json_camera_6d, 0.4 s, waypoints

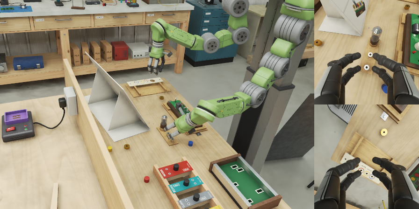R -7 -195 1608, -8 84 54, -48 44 -76, 27, tips 18 -22 146, 18 22 147, -18 22 147, -18 -22 147. L 69 119 1248, -46 37 80, 76 -30 58, 27, tips 18 21 147, 18 -22 147, -18 -22 147, -18 22 147. Base. Camera 837, 8 -84 -54
{"right": {"position": [-0.007, -0.195, 1.608], "rotation": [0.872, 0.321, -0.370, -0.483, 0.439, -0.757], "gripper": 0.027, "thumb": [0.018, -0.022, 0.146], "index": [0.018, 0.022, 0.147], "middle": [-0.018, 0.022, 0.147], "ring": [-0.018, -0.022, 0.147]}, "left": {"position": [0.069, 0.119, 1.248], "rotation": [-0.458, -0.877, 0.145, 0.760, -0.302, 0.576], "gripper": 0.027, "thumb": [0.018, 0.021, 0.147], "index": [0.018, -0.022, 0.147], "middle": [-0.018, -0.022, 0.147], "ring": [-0.018, 0.022, 0.147]}, "base": [0.000, 0.000, 0.000]}

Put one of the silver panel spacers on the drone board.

{"right": {"position": [-0.007, -0.195, 1.608], "rotation": [0.872, 0.321, -0.371, -0.484, 0.439, -0.757], "gripper": 0.028, "thumb": [0.019, -0.022, 0.146], "index": [0.018, 0.022, 0.147], "middle": [-0.018, 0.022, 0.147], "ring": [-0.018, -0.022, 0.147]}, "left": {"position": [0.064, 0.144, 1.268], "rotation": [-0.459, -0.877, 0.145, 0.760, -0.302, 0.576], "gripper": 0.027, "thumb": [0.018, 0.021, 0.147], "index": [0.018, -0.022, 0.146], "middle": [-0.018, -0.022, 0.146], "ring": [-0.018, 0.022, 0.146]}, "base": [0.000, 0.000, 0.000]}
